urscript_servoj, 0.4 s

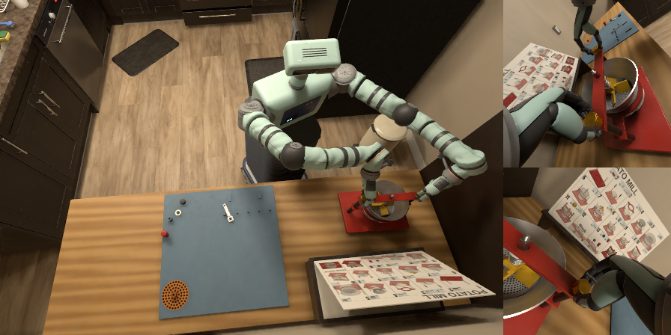R joints 120 28 -91 79 114 -109 139, 562 16 210, 0 0 -100, 87 -49 0, 20, tips 12 23 104, 18 56 105, 4 55 104. L joints 92 41 -42 32 138 -114 -29, 653 223 212, 0 -1 -100, -19 98 -1, 22, tips 13 -21 105, 18 -56 106, 4 -55 105. Torso joints 229. Base. Camera 664 -517 1207, -38 19 -90, 46 89 -1
servoj([2.0943, 0.4814, -1.5840, 1.3764, 1.9971, -1.8949, 2.4298]) # right
rq_move(192) # right
set_thumb([0.012, 0.023, 0.104]) # right
set_index([0.018, 0.056, 0.105]) # right
set_middle([0.004, 0.055, 0.104]) # right
servoj([1.6141, 0.7174, -0.7352, 0.5506, 2.4015, -1.9854, -0.5119]) # left
rq_move(185) # left
set_thumb([0.013, -0.021, 0.105]) # left
set_index([0.018, -0.056, 0.106]) # left
set_middle([0.004, -0.055, 0.105]) # left
set_torso([0.229])
set_base([0.000, 0.000, 0.0000])

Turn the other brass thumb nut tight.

servoj([2.0924, 0.4837, -1.5809, 1.3732, 1.9998, -1.8946, 2.4226]) # right
rq_move(233) # right
set_thumb([0.014, 0.030, 0.102]) # right
set_index([0.017, 0.053, 0.104]) # right
set_middle([0.004, 0.058, 0.105]) # right
servoj([1.6169, 0.7154, -0.7386, 0.5500, 2.3953, -1.9816, -0.5072]) # left
rq_move(231) # left
set_thumb([0.013, -0.024, 0.104]) # left
set_index([0.018, -0.054, 0.105]) # left
set_middle([0.004, -0.056, 0.105]) # left
set_base([0.000, 0.000, -0.0003])
